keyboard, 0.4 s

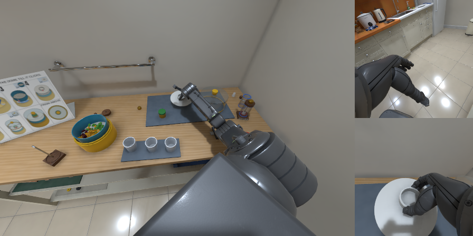R 33 521 660, -37 89 27, 47 -7 88, 50, tips 12 8 105, 20 70 105, 4 69 105, -8 35 48, -18 35 44. L -461 438 -91, -39 91 15, 24 -5 97, 81, tips 13 10 103, 18 -89 104, 3 -90 105, -11 -90 102, -24 -88 86. Base. Head -40 49. Camera 589, 0 75 66, 100 0 0

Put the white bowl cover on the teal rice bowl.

R> a69 r35 s44 i9 q10 j2 x15 ring -1 1 -1 little 0 1 -1
